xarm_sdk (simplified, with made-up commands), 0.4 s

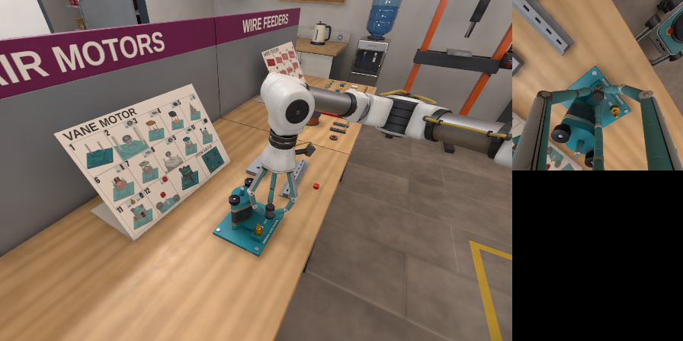R 571 -205 912, 6 1 -100, -28 96 -1, 34, tips 0 -23 199, 22 9 199, -19 14 199. Base. Camera 442 228 1377, 29 -74 -61, -92 -40 4
arm.set_servo_cartesian([570.9, -204.9, 911.6, -179.6, 3.7, -164.0])
arm.set_gripper_position(165)
arm.move_thumb(0.0, -22.9, 199.0)
arm.move_index(22.2, 9.1, 199.5)
arm.move_middle(-18.7, 13.7, 199.3)
base.move(0.0, 0.0, 0.0)

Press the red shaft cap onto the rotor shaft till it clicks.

arm.set_servo_cartesian([571.4, -205.4, 942.3, -179.6, 3.7, -164.0])
arm.set_gripper_position(159)
arm.move_thumb(0.0, -22.2, 199.1)
arm.move_index(18.6, 11.1, 199.7)
arm.move_middle(-19.0, 10.8, 199.6)
base.move(0.0, -0.1, 0.0)
